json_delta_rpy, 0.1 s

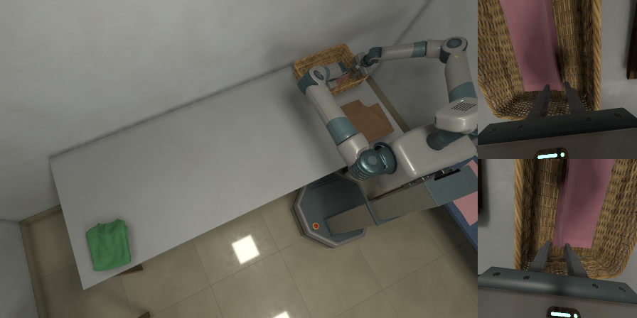R 718 -222 62, 27 3 -96, 96 10 27, 37. L 695 19 63, 26 3 -96, -96 -10 -26, 37. Base. Camera -66 857 1519, 30 -14 -94, -34 -94 3

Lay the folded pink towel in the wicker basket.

{"right": {"position": {"x": -0.9, "y": 0.1, "z": 9.9}, "rotation": {"roll": -0.5, "pitch": 0.5, "yaw": 0.0}, "grip": 0.31}, "left": {"position": {"x": -0.8, "y": 0.0, "z": 10.4}, "rotation": {"roll": 0.2, "pitch": 0.3, "yaw": 0.1}}}
